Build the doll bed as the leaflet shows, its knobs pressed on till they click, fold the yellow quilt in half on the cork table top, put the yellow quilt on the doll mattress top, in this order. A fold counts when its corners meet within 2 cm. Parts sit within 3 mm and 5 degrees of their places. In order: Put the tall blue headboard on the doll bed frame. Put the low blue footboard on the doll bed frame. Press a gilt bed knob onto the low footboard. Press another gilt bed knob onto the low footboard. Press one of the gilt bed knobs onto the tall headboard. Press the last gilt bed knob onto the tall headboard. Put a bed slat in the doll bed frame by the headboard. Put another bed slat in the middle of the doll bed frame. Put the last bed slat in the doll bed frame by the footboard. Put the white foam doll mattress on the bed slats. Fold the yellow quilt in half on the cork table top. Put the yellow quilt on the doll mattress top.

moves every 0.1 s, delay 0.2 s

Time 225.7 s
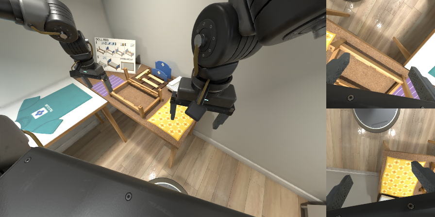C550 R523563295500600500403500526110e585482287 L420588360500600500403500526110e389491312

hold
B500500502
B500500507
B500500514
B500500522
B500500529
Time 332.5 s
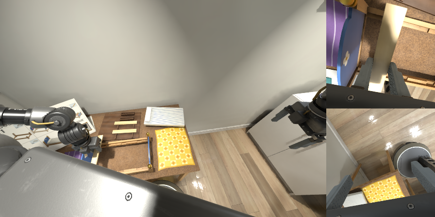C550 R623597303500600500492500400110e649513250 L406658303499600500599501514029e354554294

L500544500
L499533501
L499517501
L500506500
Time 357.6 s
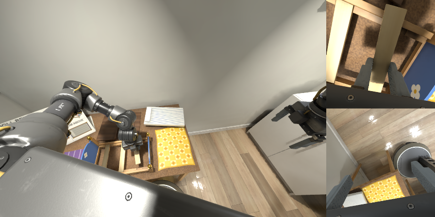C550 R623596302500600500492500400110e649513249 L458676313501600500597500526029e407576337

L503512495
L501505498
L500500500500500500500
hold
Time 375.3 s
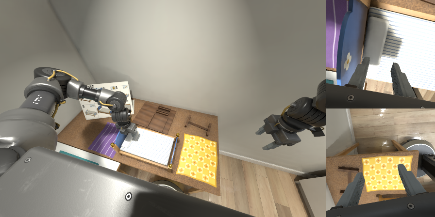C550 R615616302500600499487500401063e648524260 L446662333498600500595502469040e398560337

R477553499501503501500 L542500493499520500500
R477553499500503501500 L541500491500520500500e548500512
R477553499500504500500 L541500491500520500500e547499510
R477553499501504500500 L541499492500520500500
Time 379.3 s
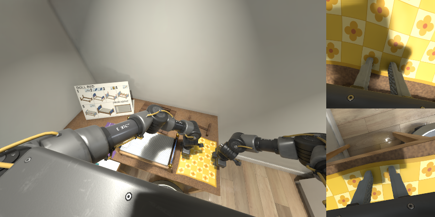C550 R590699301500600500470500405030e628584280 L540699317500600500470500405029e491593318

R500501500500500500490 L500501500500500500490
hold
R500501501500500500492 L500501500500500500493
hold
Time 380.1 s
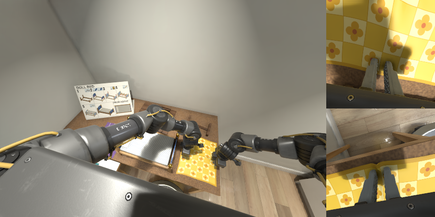C550 R590699301500600500470500405014e628584280 L540699317500600500469500405014e491593318

R500501500500500501493 L500501500500500500494
R500501500500500501493
R500501500500500500493
hold
R500501500500500500504
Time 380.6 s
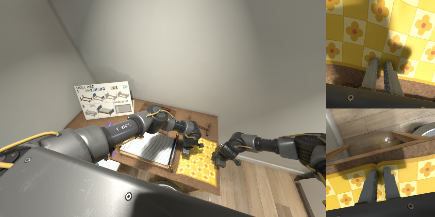C550 R589699301500600500470500405007e628584280 L540699317500600500469500405007e491593318

hold
hold
R500501500500500500495 L500501500500500500495
hold
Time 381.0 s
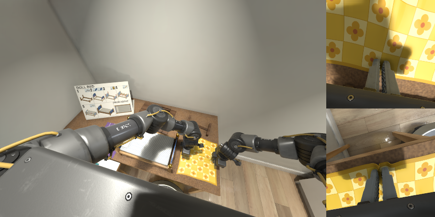C550 R589699301500600500470500405008e628584280 L540699317500600500469500405006e491593318

hold
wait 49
R501500500
R501499500 L500500500
R501498500 L500498500
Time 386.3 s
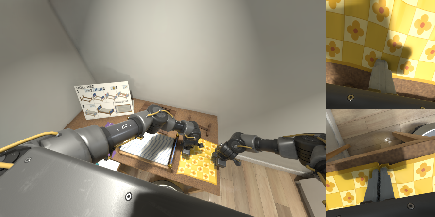C550 R589699301500600500470500405002e628584280 L540699317500600500469500405000e491593318

R500498500
hold
hold
hold
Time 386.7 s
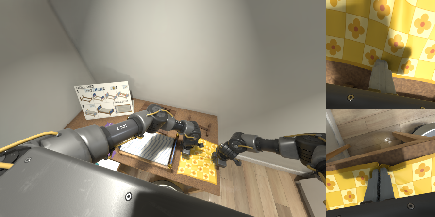C550 R589698301500600500470500405002e628584280 L540698317500600500469500405000e491593318

hold
L500496500500500500530
L500492500
L500493501
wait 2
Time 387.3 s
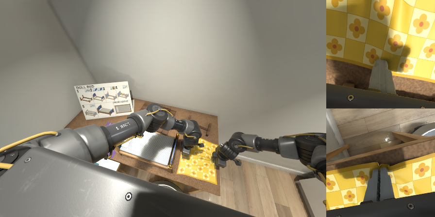C550 R589698301500600500470500405002e628584280 L540697317500600500469500405000e490592319

hold
hold
hold
L499507499
L499512499
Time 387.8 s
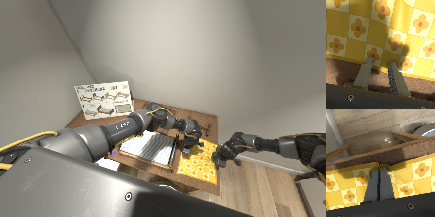C550 R589698301500600500470500405002e628584280 L540696317500600500469500405030e490592319

L500510500
hold
hold
L501503501500500499490
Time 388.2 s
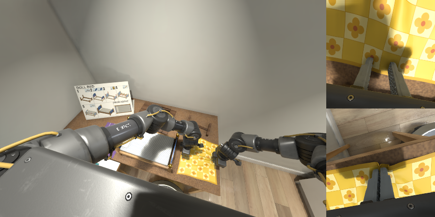C550 R590698301500600500470500405002e628584280 L540699317499600500469500405030e491593318

L501503500500500499490
hold
L500503500
L500503500500500500492
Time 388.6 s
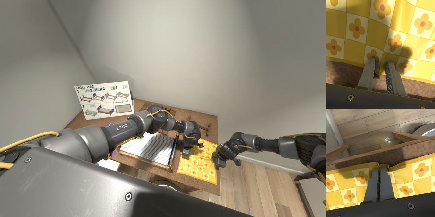C550 R589698301500600500470500405002e628584280 L540699317500600500469500405021e491593318

hold
hold
hold
L500503500499500500493
hold
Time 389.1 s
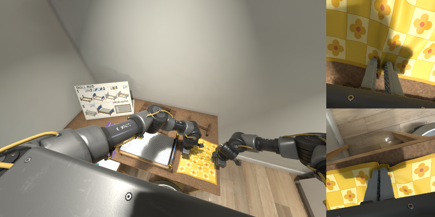C550 R589698301500600500470500405002e628584280 L540699317500600500469500405014e491593318

hold
L499503500500500500503
hold
hold
L500500500
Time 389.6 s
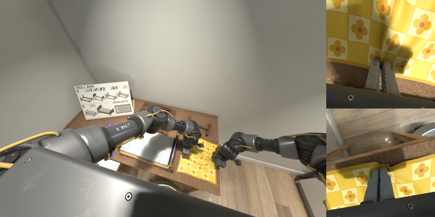C550 R589698301500600500470500405002e628584280 L540699317500600500469500405006e491593318

hold
hold
hold
hold
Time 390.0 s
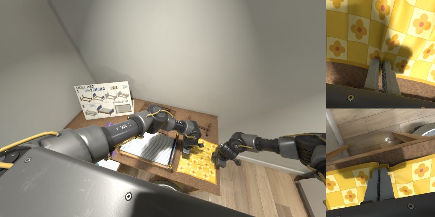C550 R589698301500600500470500405002e628584280 L540699317500600500469500405008e491593318

L500501501500500500495
hold
hold
hold
L500500500
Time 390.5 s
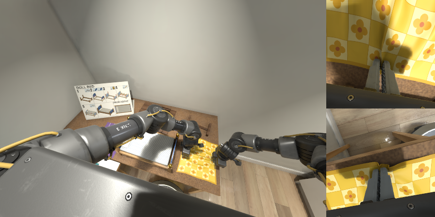C550 R589698301500600500470500405002e628584280 L540699317499600500469500405002e491593318

L499499500
hold
hold
hold
R501485503 L501485503
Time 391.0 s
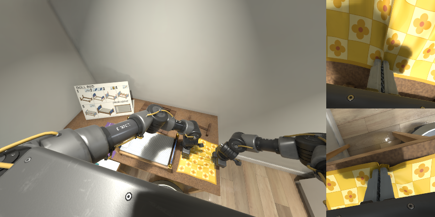C550 R589698301500600500470500405002e628584280 L540698317499600500469500405002e491593318

R502470506 L502470506
R503460510 L503460510
R504460511 L503459511500499500500
R504460513e507470506 L504459512
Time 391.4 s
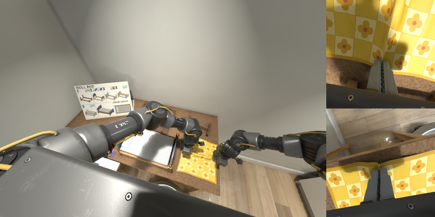C550 R590692302500600501470501405002e630580280 L540692318500600500469500405002e490589321

R504463513 L504463513500500500500
R505464514 L504464514
R505464515 L504465515
R505464515 L505464515
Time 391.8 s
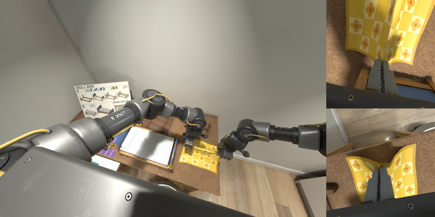C550 R591676307500600501470501405002e633568282 L542676323500600501470501405002e488579328

R503469512 L504469512
R499489498 L499489499
R495512484e500508498 L495512484
R493526476e499517497 L493526476
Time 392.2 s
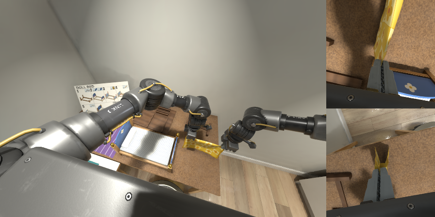C550 R593661313500600500470500405002e635559283 L544662329500600500469500405002e488569332

R492530475 L493529476
R492530476 L492530476
R492530476 L492530476
R492529476 L492529475
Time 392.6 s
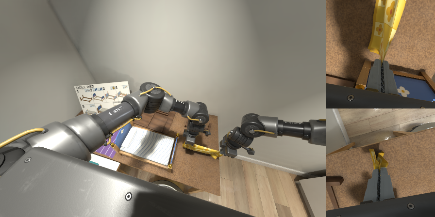C550 R591669305500600500470500405002e635564281 L541669321500600500469500405002e487575330

R492528476 L492528475
R493525477 L493525477
R494521480 L493521480
R494519480 L493519480
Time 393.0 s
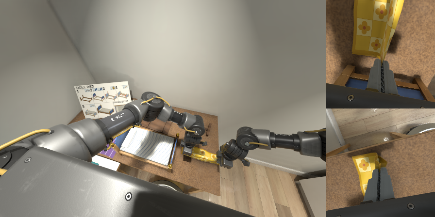C550 R588682295500600500470500405002e634574278 L538682311500600500469500405002e487584326

R494518480e497514495 L493519480
R493517480 L494517480
R493517480 L494517480
R494516481 L494516480
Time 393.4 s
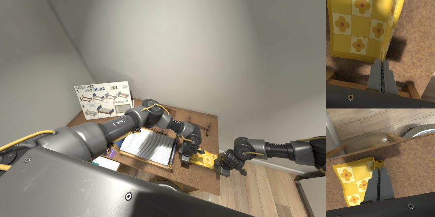C550 R585690286500600500470500405002e633582275 L535690303500600500469500405002e486591323

R495514483 L495514483
R497509490 L496509489
R498503496
hold
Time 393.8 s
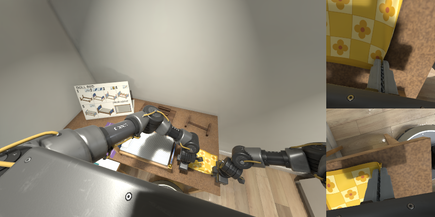C550 R582697279500600500470500405002e632588273 L533697295500600500469500405002e486597319

hold
hold
R500500501500500500521 L500500500500500500521
hold
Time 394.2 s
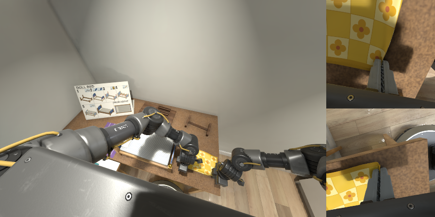C550 R582697278500600500470500405002e632588272 L533698294500600500469500405002e486597318

hold
R500500500
hold
hold
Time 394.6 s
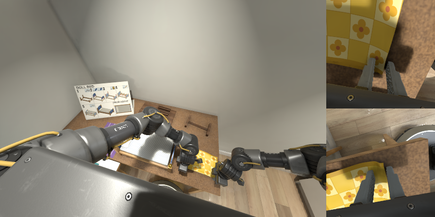C550 R582697278500600500470500405023e632588272 L533698294500600500469500405023e486597319

R500495499 L500495500
R500486500 L500486500
R500475501 L500475500
R500467500e506478507 L500467500
R499464500 L500464500
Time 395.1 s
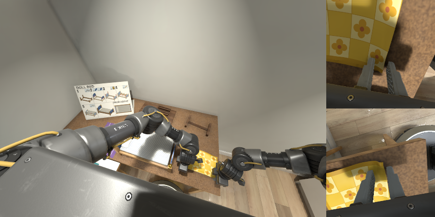C550 R582695278500600500470500405023e633587272 L533695294500600500469500405023e485596320

R499465500 L500465500
R500474500 L500474500
R500488500 L499488500
hold
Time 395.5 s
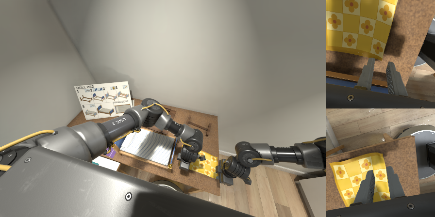C550 R582681278500600501470501405023e635578275 L533681294501600500469501405023e486589324

R500500500 L500500500
hold
R500501500500500501500 L500500500
R502503503501500504500
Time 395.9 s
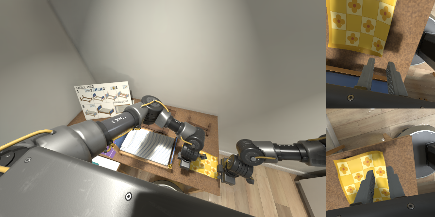C550 R582678278500600500470500405023e636576275 L533678294500600500469500405023e486587325

R505506507503500509500
R508509510504500513500
R511511512505500516500
R511511514506500518500
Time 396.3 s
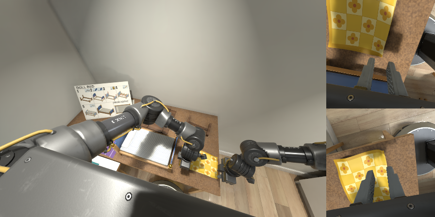C550 R583679279494600502470500405023e640576270 L533678294500600500469500405023e487587325

R511510515506500518500
R510509515506500517500
R510510515506500518500
R511510514507500518500
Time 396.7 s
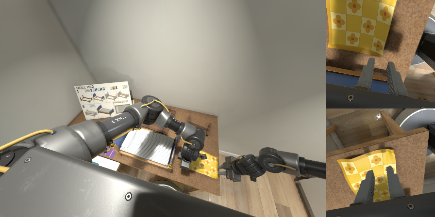C550 R587684285471595508470499405023e648577254 L533678294500600500469500405023e486587325

R512509514506501517500
R511508514506501517500e498510495
R510508513506500517500
R508507510505500514500
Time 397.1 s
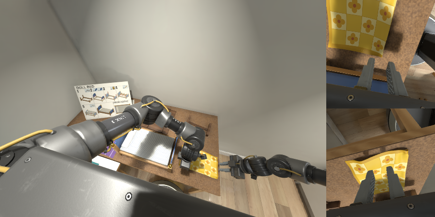C550 R591687289452586515470500405023e650579247 L533678294500600500469500405023e486587325

R506505508503500510500
R504502504502500505500
hold
hold
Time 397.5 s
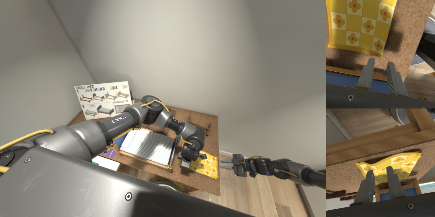C550 R595690295433572521470500405023e647584247 L533678294500600500469500405023e486587325

hold
R499500500
hold
R499500500
hold
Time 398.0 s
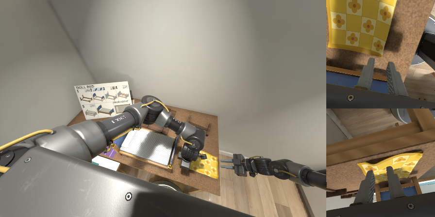C550 R596691295433571522470500405023e647585247 L533678294500600500469500405023e486587325

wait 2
R496500496498500495500 L500503500
R492501491496500489500 L500506500
R489501487495500485500 L500508499
R489500485495500483500 L499509499
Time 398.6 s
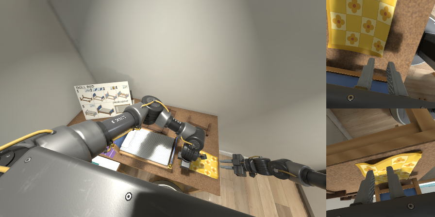C550 R594691294436574520470500405023e647584247 L533679294500600500469500405023e486587325

R488500484494500481500 L500510499
R488500484494500481500 L500511500
R488500484493500481500 L500511500500501500500
R489499484493501481500e489500526 L500510499
